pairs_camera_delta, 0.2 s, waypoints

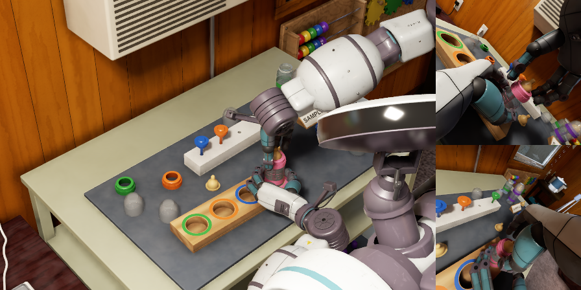R 142 19 1709, 0 75 66, 36 -61 71, 63, tips 21 16 153, 30 100 155, 6 100 154. L 145 73 1744, 3 -47 88, 100 3 -2, 44, tips 21 -25 153, 29 -90 155, 6 -90 154. Base. Camera 1269, 1 -76 -66

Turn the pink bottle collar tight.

R: position x=+1 y=+0 z=-2 rotation rx=+0.3 ry=-20.0 rz=-16.7 grip=-1 thumb thumb_x=+0 thumb_y=+1 thumb_z=+0 index index_x=+0 index_y=+0 index_z=+0 middle middle_x=+0 middle_y=+1 middle_z=+0 | L: position x=+0 y=+0 z=+0 rotation rx=+0.0 ry=+0.0 rz=-0.1 grip=-15 thumb thumb_x=+3 thumb_y=-32 thumb_z=-8 index index_x=+0 index_y=+22 index_z=-6 middle middle_x=+0 middle_y=+11 middle_z=-3 | base forward=+0 left=+0 turn_left=+0.0
